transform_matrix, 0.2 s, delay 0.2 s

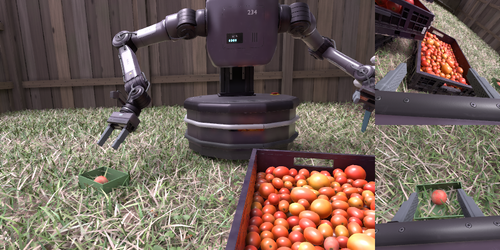R 402 -484 153, 62 -40 -67, -55 -84 0, 70. L 330 405 241, 85 -48 -22, -36 -83 43, 110. Camera 1195 -154 366, -98 -8 -19, -7 100 -4
right matrix: 0.560 -0.547 0.622 0.402 -0.369 -0.837 -0.403 -0.484 0.741 -0.004 -0.671 0.153; gripper: 0.070
left matrix: 0.386 -0.361 0.849 0.330 0.286 -0.828 -0.482 0.405 0.877 0.429 -0.216 0.241; gripper: 0.110

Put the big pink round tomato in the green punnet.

right matrix: 0.560 -0.547 0.622 0.400 -0.369 -0.837 -0.404 -0.485 0.742 -0.004 -0.671 0.153
left matrix: 0.385 -0.361 0.849 0.330 0.286 -0.828 -0.482 0.405 0.877 0.429 -0.215 0.241
